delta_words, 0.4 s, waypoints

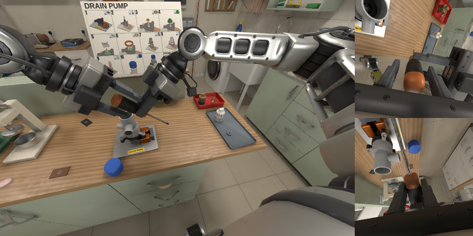R -107 216 263, -67 70 -24, 34 0 -94, 29. L -130 200 255, 61 74 29, 70 -67 25, 56. Base. Head -20 44. Camera 468, 0 69 72, 100 0 0

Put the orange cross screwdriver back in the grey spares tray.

R right 0 tipaway 0 close 29 L left 31 up 37 near 15 B500500500 E501500
